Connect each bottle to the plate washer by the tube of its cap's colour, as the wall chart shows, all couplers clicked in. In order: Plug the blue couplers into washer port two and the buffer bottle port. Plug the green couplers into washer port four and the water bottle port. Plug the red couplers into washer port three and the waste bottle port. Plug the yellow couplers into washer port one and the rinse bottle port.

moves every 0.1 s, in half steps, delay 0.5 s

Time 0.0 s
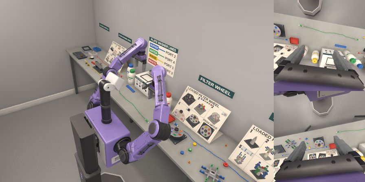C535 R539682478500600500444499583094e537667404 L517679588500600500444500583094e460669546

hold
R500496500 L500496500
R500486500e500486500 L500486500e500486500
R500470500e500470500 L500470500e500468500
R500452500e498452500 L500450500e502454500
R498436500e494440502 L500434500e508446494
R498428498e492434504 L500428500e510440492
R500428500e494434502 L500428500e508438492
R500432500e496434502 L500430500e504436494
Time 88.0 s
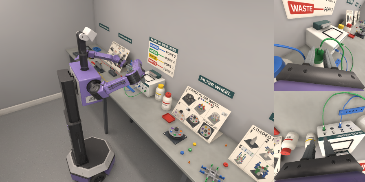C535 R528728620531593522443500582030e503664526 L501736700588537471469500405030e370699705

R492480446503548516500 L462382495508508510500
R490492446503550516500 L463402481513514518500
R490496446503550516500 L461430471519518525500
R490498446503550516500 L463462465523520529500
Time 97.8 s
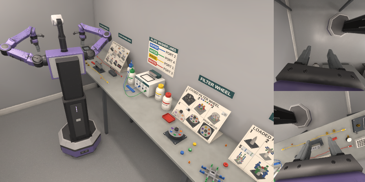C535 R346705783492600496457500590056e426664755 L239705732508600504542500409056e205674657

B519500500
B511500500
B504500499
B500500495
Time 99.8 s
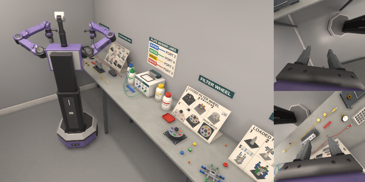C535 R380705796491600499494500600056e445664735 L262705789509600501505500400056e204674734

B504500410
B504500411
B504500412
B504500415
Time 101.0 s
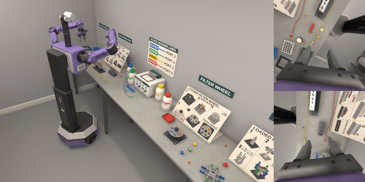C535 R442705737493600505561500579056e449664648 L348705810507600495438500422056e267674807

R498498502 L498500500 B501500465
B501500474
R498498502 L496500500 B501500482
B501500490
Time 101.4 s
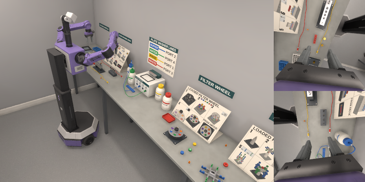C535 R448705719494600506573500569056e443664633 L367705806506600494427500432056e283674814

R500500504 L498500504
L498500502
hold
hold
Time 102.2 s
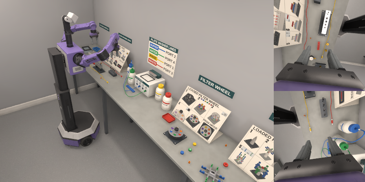C535 R451705705495600507581500559056e436664621 L381705801505600493419500442056e299674819

R524532565480500485500 L492548576514500510500
R531540585475500481500 L489562598518500513500
R537548599471500477500 L486574616522500515500
R541554605469502475500 L486578624523500517500
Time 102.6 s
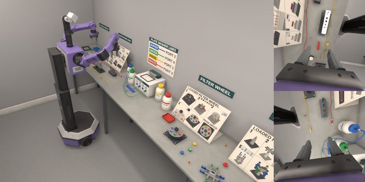C535 R451705706495600507581500559056e436664621 L381705802505600493419500442056e299674819

R539562605469502475500 L484580628523500517500
R539570601471502477500 L484580628525500519500
R533586589473500479500 L484582630525500519500
R530598577477500481500 L484582630525500519500
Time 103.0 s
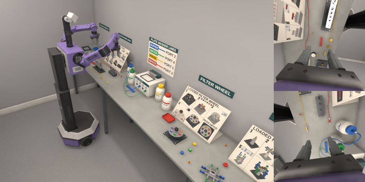C535 R455710715502600497581500559056e438659632 L380712812500600500419500442056e298675820

R522614557482500485500 L486582630525500517500
R517622541488500490500 L486586624523500517500
R509632522 L489598606522502515500
R506632510 L491610584518502513500e530544511
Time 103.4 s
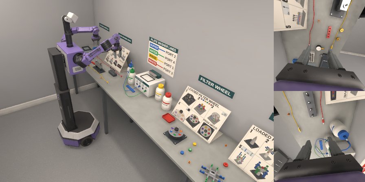C535 R461719730514597480581501558056e439656657 L378725832491599512419500442056e299677820

R502624504 L494614554e524548511
R500608502 L497608530
R500588500 L498592512504500500500
R498568500 L498576502
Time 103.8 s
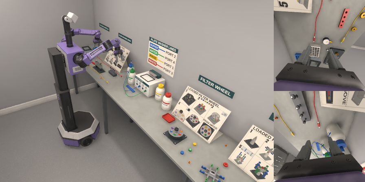C535 R465739740521593469582501558056e439665677 L375739853481595525419499441056e304680822

R500544498 L500550500
R500524498
hold
hold
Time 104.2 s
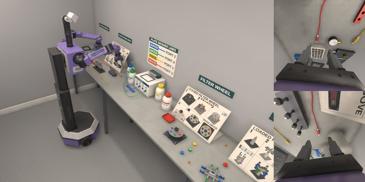C535 R465757741521593469582501558056e442674681 L375756860478593530419499442056e308687823

hold
hold
hold
R500500500
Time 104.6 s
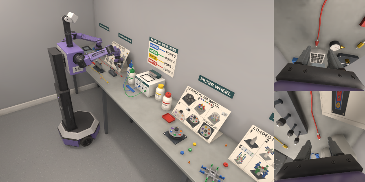C535 R465762740521593469582500558056e442677681 L375763861478593531419500442056e309689823

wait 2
R504510492500500500478 L498510506500500500478
R511524480 L495524516
R517540469 L493540526
R521550461500500498500 L493552534
R521556459 L493556534
R519556465 L493556530
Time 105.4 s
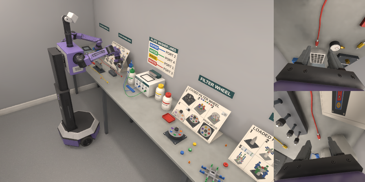C535 R465763740521593469582500558039e442678681 L375763861478593531419500442042e309689823

R513552474 L495550520
R507544484 L498544512
R504536492 L498536504
R502530496 L500528502
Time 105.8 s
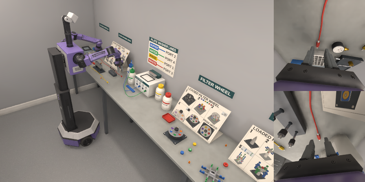C535 R468769735522593469582500558034e445680678 L374770865478593530419499442034e310692823

R500524498 L500522500
R500518500 L500516500
R500510500
hold
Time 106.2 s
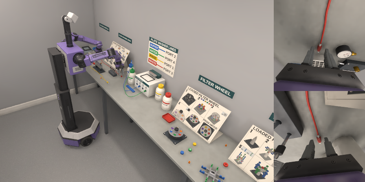C535 R470776732522593469582500558034e446683677 L373776868478593530419500442034e312695824

hold
hold
hold
hold
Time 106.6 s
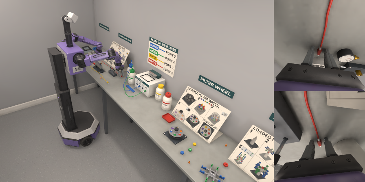C535 R470780732522593469582500558034e446686677 L373780868478593531419500442034e313696824

hold
hold
hold
R500500500500500500466 L500500500500500500466
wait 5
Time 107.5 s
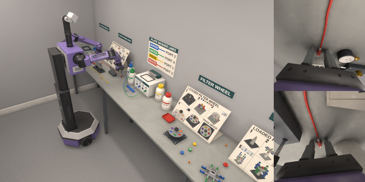C535 R470780732522593469582500558032e446686677 L373780868478593531419500442034e313696824

R500482502 L500486500
R502460502 L500468498
R502430506 L502442496
R502406508 L502420494
R498382512 L504400492
R495364516 L506388490
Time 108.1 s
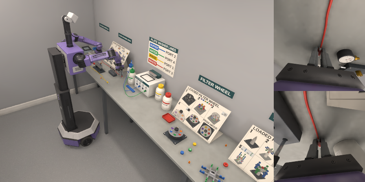C535 R470780732522593469581500558014e446686677 L373780868478593531419500442014e313696824

R491354520 L508378486e484458495
R485350522 L511376484500500500500
R483350523 L513374480
R481348525 L515374478
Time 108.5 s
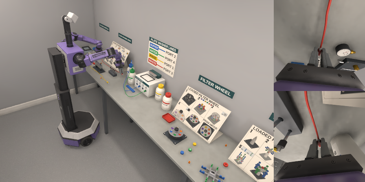C535 R470768733522593470581499558014e445679676 L374770867478593531418500442014e311692823

R481348523502502502500 L515374476
R479350519506502502500 L515374476
R478352509514506506500 L515374474498502500500
R476358499522508509500 L515374470498506500500
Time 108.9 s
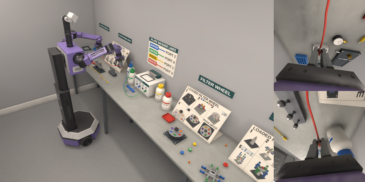C535 R469748736522593470581499558014e442670675 L375753865479593531418500442014e309687823

R478378485532510513500 L513378462496510500500
R481402471540512515500 L514382452494516500500
R485432462545514517500 L512388442492522500500
R487454458547516520500 L510398432490530500500
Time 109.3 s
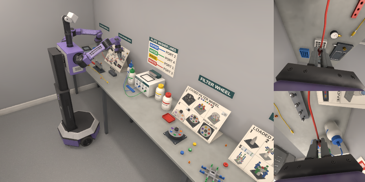C535 R466725740521593471582499557014e437660675 L377734862479593531418500442014e308679821

R489470454547516520500 L506416426488536500500
R489478454547516520500 L502434426486540500500
R489480454547516520500 L500450426484540499500e476488493
R489480454547516520500 L498462428484540497500e476494495
